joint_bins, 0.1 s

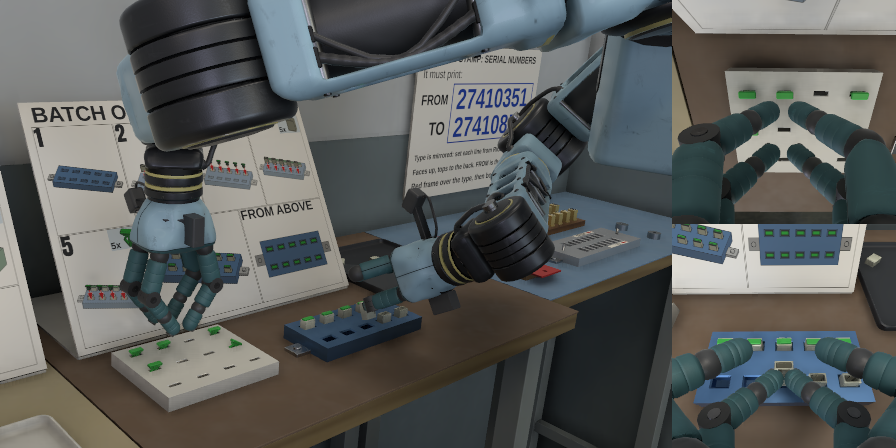R joints 43 17 -106 111 -15 -112 -157, 372 -49 69, 81 -25 -53, -29 -96 1, 37, tips 19 -26 111, 19 27 111, -19 8 129, -19 -8 129. L joints 67 33 -87 81 -107 78 -57, 510 157 63, -1 0 -100, -29 -96 0, 5, tips 19 11 131, 19 -11 131, -19 -11 131, -19 10 131. Torso joints 782. Base. Camera 2 727 394, 46 -84 -27, -86 -50 8

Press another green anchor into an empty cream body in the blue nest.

128 128 128 128 128 128 128 83 128 128 128 128 128 128 128 128 128 128 128 128 128 128 128 128 128 128 128 13 128 128 128 128 128 128 128 128 128 128 128 128 128 128 128 128
